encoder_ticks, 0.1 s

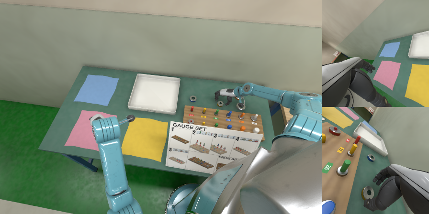R joints -14 62 -12 67 108 -24 -51, 322 -575 884, 0 1 -100, 100 7 0, 53, tips 15 13 124, 21 81 126, 4 81 125. L joints 50 1 -29 91 7 -101 29, 559 83 1191, 0 0 -100, -100 0 0, 96, tips 15 12 123, 21 -106 124, 4 -106 125. Torso joints 498. Base. Camera 201 138 1834, 35 -38 -86, -75 -66 -2
1890,2748,1912,2807,3272,1775,1465,53,15,13,124,21,81,126,4,81,125,2622,2060,1721,3080,2125,901,2382,96,15,12,123,21,-106,124,4,-106,125,498,0,0,2048

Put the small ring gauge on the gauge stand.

1936,2696,1912,2742,3266,1754,1404,54,15,12,124,21,81,126,4,81,125,2622,2060,1721,3079,2125,902,2382,96,15,12,123,21,-106,124,4,-106,125,498,0,0,2048
